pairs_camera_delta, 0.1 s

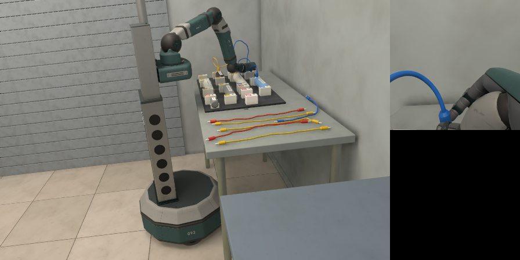R 402 -431 2175, 26 13 96, 94 -28 -21, 1, tips 20 35 124, 16 58 125, 7 45 62. Base. Camera 1371, -10 -92 -39

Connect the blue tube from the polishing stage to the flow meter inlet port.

position x=+0 y=-1 z=+0 rotation rx=+0.0 ry=+0.1 rz=-0.1 grip=-1 thumb thumb_x=+0 thumb_y=+3 thumb_z=-1 index index_x=+0 index_y=-3 index_z=-1 middle middle_x=+0 middle_y=+0 middle_z=+0
